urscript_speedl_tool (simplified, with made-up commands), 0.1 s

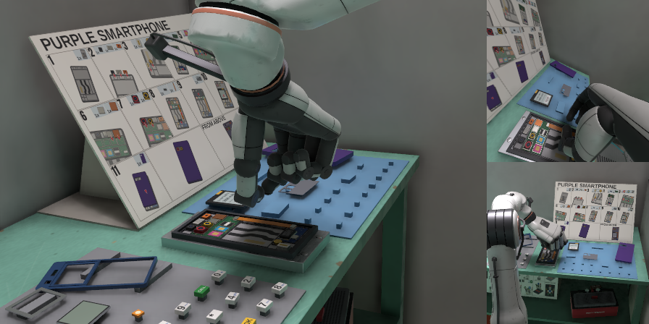R 13 282 725, -15 98 12, 56 -1 83, 1, tips 25 50 154, 26 83 156, 9 62 105, -14 57 94, -30 55 85. Base. Camera 1098, -2 30 95, 100 5 0

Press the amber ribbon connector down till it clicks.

speedl(in_tool([0.000, 0.000, 0.000, 0.00, 0.00, 0.00]), a=5)
rq_move(253)
set_thumb([0.000, 0.000, 0.000])
set_index([0.000, 0.000, 0.000])
set_middle([0.000, 0.000, 0.000])
set_ring([0.000, 0.000, 0.000])
set_little([0.000, 0.000, 0.000])
set_base([0.000, 0.000, 0.00])
